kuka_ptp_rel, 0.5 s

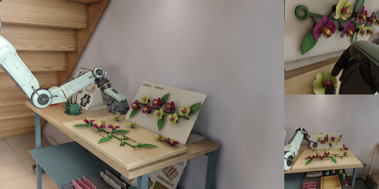R joints -24 28 87 -29 -91 48, 699 173 59, 0 0 -100, 86 -51 0, 10, tips 22 35 129, 23 78 131, 8 52 90, -13 49 79. Torso joints 631. Camera 424 -1309 481, 26 95 -19, 96 -26 5

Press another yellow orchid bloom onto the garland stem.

PTP_REL {A1 0.17, A2 -0.42, A3 -1.49, A4 0.40, A5 1.80, A6 0.57}
GRIP(10.1)
